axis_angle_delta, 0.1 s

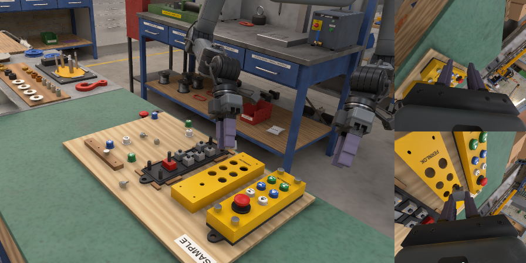R 465 -174 127, 63 17 -76, 56 57 60, 23. L 499 105 145, 60 -21 -77, 80 10 59, 35. Base. Camera 1234 -106 565, -87 -16 -47, -21 98 5

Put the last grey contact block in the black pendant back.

right position: 0.6 5.5 0.9; rotation: 1.00 0.06 0.04 14.2; gripper: 0.0
left position: -2.5 -2.1 1.6; rotation: -0.45 -0.46 -0.77 14.9; gripper: 4.4
